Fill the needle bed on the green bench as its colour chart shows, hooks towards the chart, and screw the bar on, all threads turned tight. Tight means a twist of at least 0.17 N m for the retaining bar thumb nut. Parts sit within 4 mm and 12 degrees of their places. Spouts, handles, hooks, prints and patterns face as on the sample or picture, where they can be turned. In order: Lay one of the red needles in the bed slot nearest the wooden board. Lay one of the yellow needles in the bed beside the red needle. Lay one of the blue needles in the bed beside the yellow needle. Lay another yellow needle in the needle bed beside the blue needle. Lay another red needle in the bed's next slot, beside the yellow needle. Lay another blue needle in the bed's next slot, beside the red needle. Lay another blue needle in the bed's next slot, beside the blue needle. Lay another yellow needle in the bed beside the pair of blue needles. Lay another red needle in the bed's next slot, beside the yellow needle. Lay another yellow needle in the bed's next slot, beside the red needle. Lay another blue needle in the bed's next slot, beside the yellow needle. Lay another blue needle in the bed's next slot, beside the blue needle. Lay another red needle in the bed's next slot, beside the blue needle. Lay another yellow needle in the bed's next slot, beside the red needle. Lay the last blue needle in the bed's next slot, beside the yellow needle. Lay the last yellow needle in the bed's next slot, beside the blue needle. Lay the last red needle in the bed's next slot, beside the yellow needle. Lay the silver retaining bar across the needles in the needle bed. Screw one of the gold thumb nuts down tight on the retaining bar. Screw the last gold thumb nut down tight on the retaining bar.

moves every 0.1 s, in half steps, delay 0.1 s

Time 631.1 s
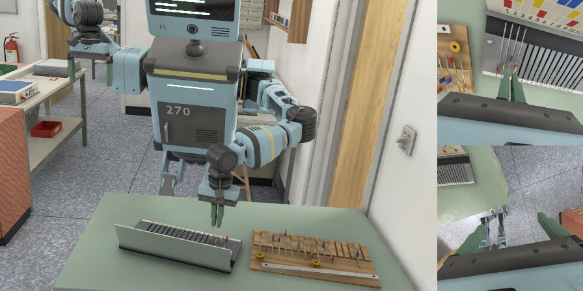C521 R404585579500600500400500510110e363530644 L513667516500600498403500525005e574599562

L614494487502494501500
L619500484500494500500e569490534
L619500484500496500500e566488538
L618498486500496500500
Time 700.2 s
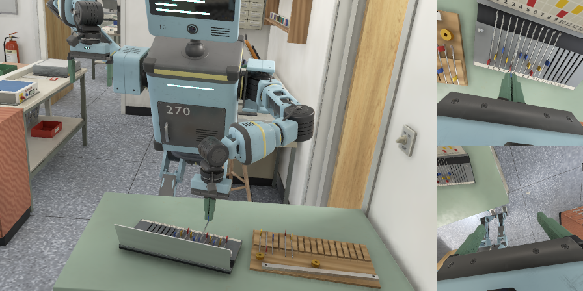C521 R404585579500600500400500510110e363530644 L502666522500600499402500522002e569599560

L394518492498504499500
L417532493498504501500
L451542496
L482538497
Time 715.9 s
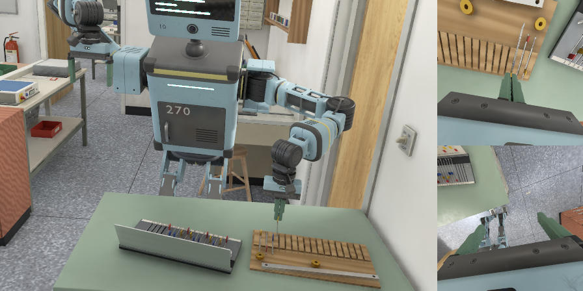C521 R404585579500600500400500510110e363530644 L556666529501600499401501515002e610595585

L372502497499506502500e428502438
L372500497499506502500e420504439
L372500497500504500500
L372500497500504500500
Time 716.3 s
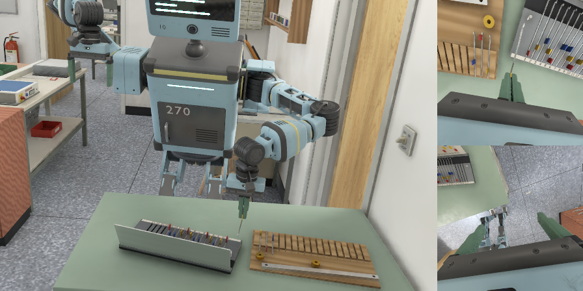C521 R404585579500600500400500510110e363530644 L525666528500600499402501519002e589596568

L371500498500504500500
L372500497499504502500
L370498496499506502500
L372500497e384502475
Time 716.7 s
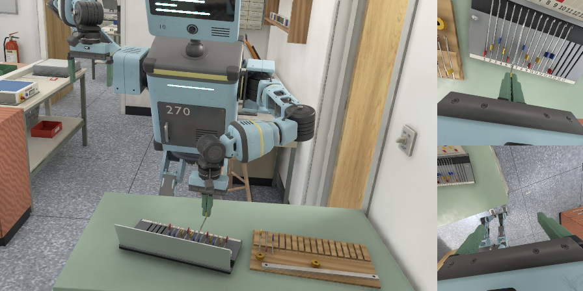C521 R404585579500600500400500510110e363530644 L500666527500600500402500521002e572598561

L374504497500504500500
L390516498498504499500
L413532498498504501500
L451542498
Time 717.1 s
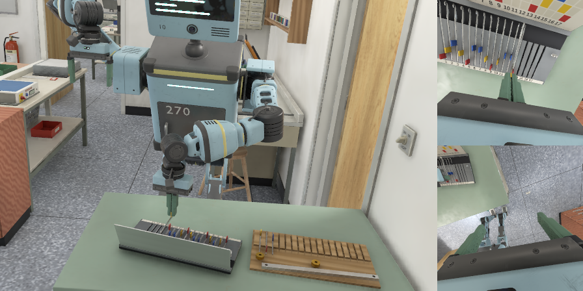C521 R404585579500600500400500510110e363530644 L475669527500600500403500525002e547600558

L482538499
L498524499
hold
hold
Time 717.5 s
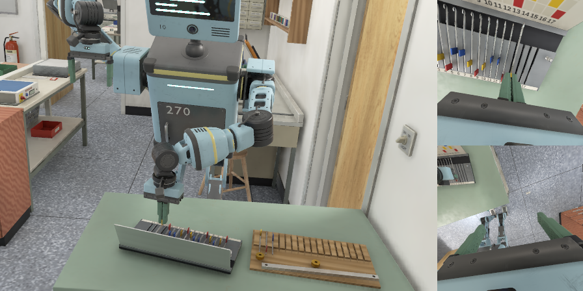C521 R404585579500600500400500510110e363530644 L471675527500600499403500525002e540604559

hold
L501508498498500501500
L501514496496500501500
L501518498493500502500
L499516498493500502500
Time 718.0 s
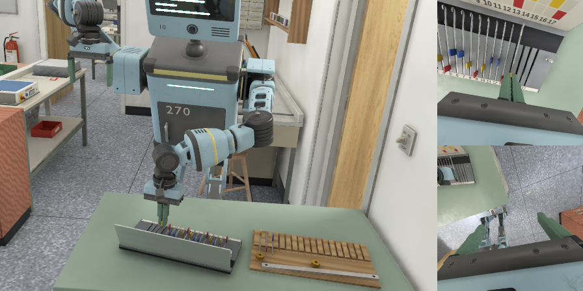C521 R404585579500600500400500510110e363530644 L471677526499600497403500525002e540605559

L501516498
L500514500
L501512504
L502508509
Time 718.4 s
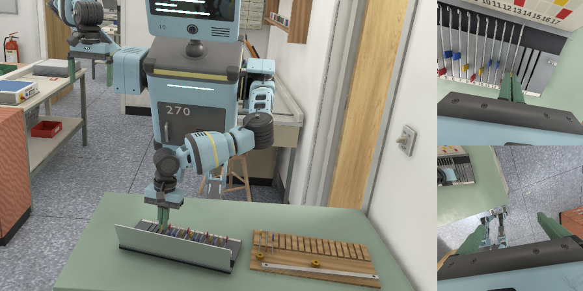C521 R404585579500600500400500510110e363530644 L471680526498600495403500525002e541607559

L502504507502500499500
L501504502507500498500
L501506502509500498500
L499504502507500498500
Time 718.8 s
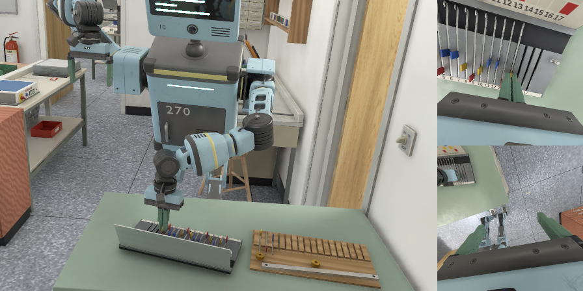C521 R404585579500600500400500510110e363530644 L471681527499600496403500525002e540608559

hold
hold
hold
L501502502502500501510
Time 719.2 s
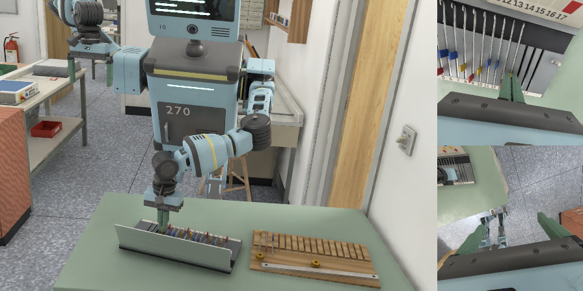C521 R404585579500600500400500510110e363530644 L471682527500600499403500525002e539608560

L501502502502500501506
L500492500
L500474500
L502458501
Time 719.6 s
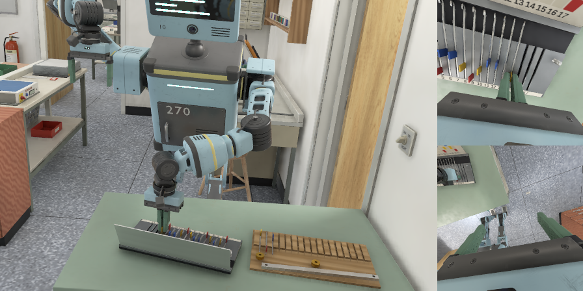C521 R404585579500600500400500510110e363530644 L471682527499600500403499525005e539608559

L504448499
L519444499
L546446501500498500500
L579458500500496500500
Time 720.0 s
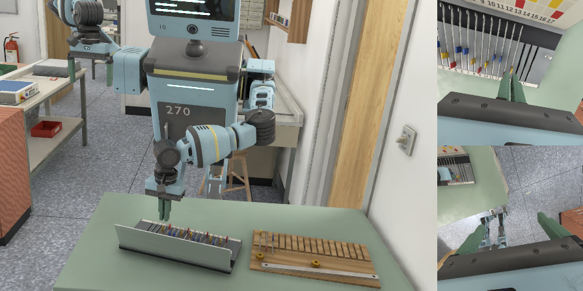C521 R404585579500600500400500510110e363530644 L473671527499600500403499525005e543602558

L608480500500496500500
L622496502501494498500
L629502502501494498500e612488522
L629500502500494500500e608484529
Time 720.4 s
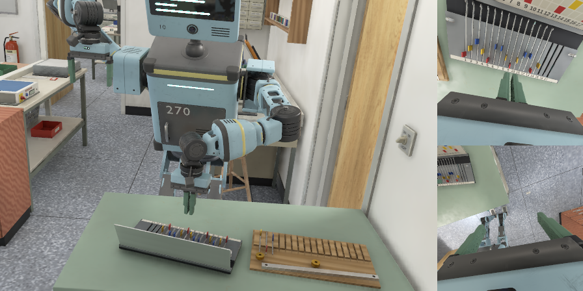C521 R404585579500600500400500510110e363531644 L494666527500600499402500522005e564599559

L629500502
L626500503502496499500
L626502503502494499500
L627500501501494498504
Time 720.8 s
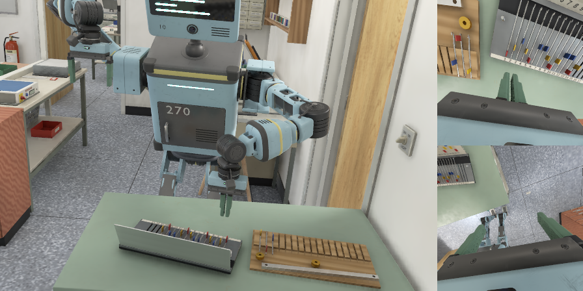C521 R404585579500600500400500510110e363530644 L521666528500600499402500518005e587596567

L629500502500494500500
L616510500500496500500
L600526500500496500500e549500545
L568538501
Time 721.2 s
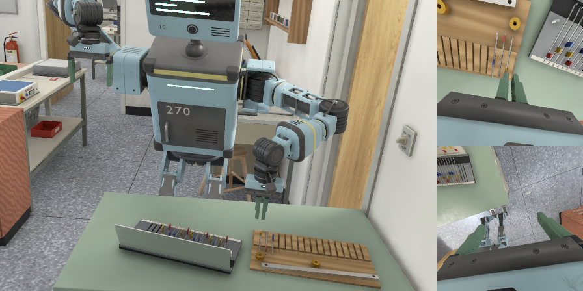C521 R404585579500600500400500510110e363530644 L548666528500600499401500514008e604596580

L533540501501498498500
L508532500
hold
L500504500
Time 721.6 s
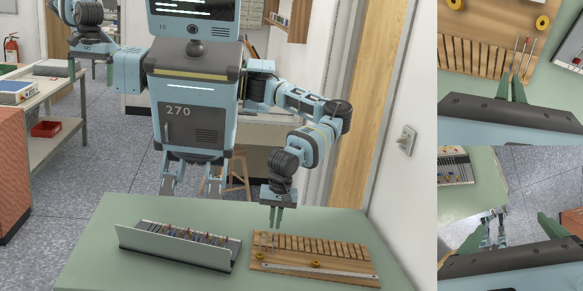C521 R404585579500600500400500510110e363530644 L557674528500600499401501513008e607598583

hold
hold
L499510496
L498520493498500499500
L498526493
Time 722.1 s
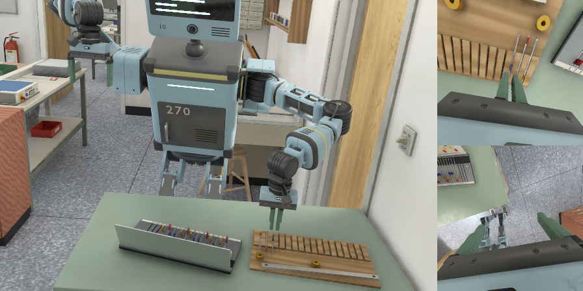C521 R404585579500600500400500510110e363530644 L557675528501600499401501513008e607598583

L500528494
L499526496
L500522500
L500512500
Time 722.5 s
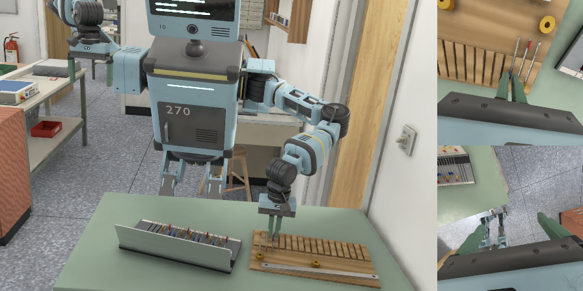C521 R404585579500600500400500510110e363530644 L557681526501600498401501513008e605601582

L500504500500500500492
hold
hold
hold
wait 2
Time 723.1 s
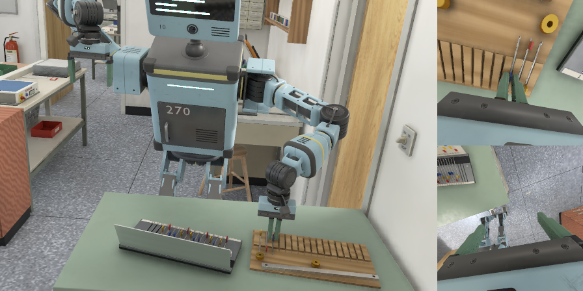C521 R404585579500600500400500510110e363530644 L557683526501600498401501513008e605601582

hold
hold
L500498500
L500486500
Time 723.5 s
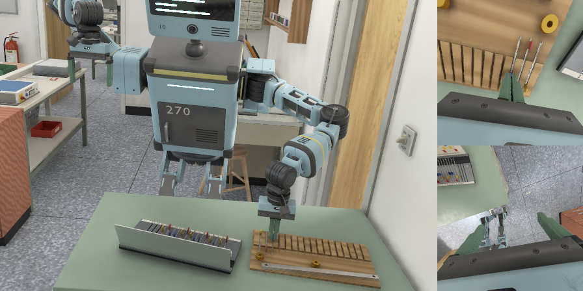C521 R404585579500600500400500510110e363530644 L557683526501600498401501513002e605601582

L500470500
L498456499
L494448498
L476444497500502500500
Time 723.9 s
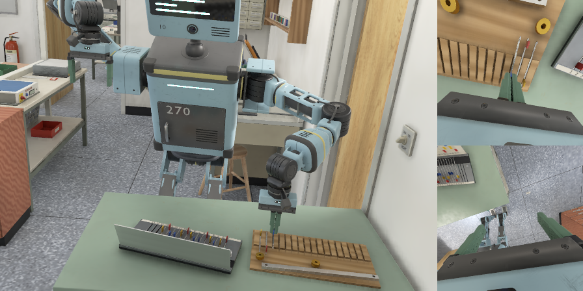C521 R404585579500600500400500510110e363530644 L557676526501600498401501513002e606599582

L453446497e483476480
L420466498500504500500e461484462
L395486495502504501500e442494450
L383498495502504501500
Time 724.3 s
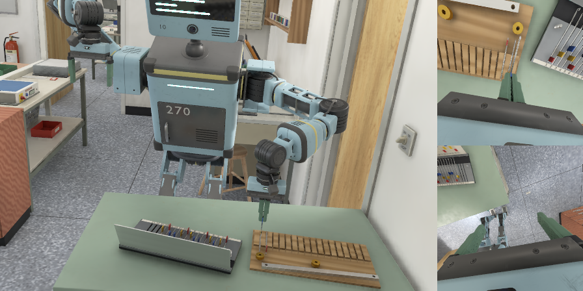C521 R404586579500600500400500510110e363530644 L544667526501600498401501515002e603595578

L381498495500504500500
L380502497500506500500
L381500495
L379500494499504502500
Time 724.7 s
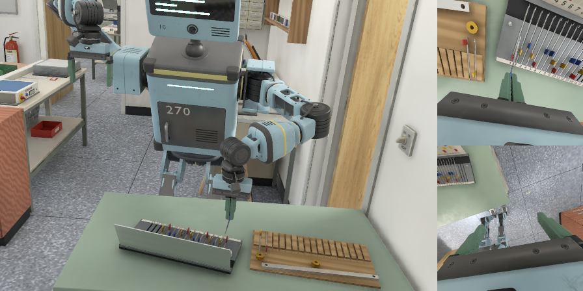C521 R404585579500600500400500510110e363530644 L518666525501600499402501519002e585597566

L379500494499504502500
L380500497499506502500e394502472
L380500497
L379498494500504500500
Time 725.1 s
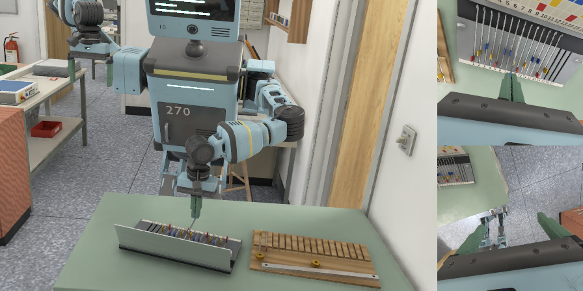C521 R404586579500600500400500510110e363530644 L492666524500600500402500522002e564598559

L383502494500506500500
L401518497
L426536497498502501500
L459542499498502501500
